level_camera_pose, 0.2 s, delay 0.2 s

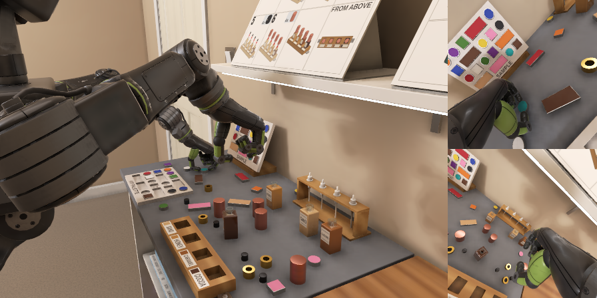R 23 235 634, 0 100 1, 90 0 43, 18, tips 17 24 106, 17 70 108, 6 43 74, -10 40 66, -21 39 60. L -85 447 1123, 0 100 -1, -99 0 -16, 12, tips 17 -27 106, 17 -65 108, 6 -43 74, -10 -40 66, -21 -39 59. Base. Camera 448, -1 31 95, 100 4 0
R506559409500600501590500543018t500500500i500500500m500500500r500500500l500500500 L479612531500600499401500484012t500500500i500500500m500500500r500500500l500500500 B500500500

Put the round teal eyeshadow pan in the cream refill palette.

L479610531500600499401500484000t501494498i501507497m500500495r500500495l501499496
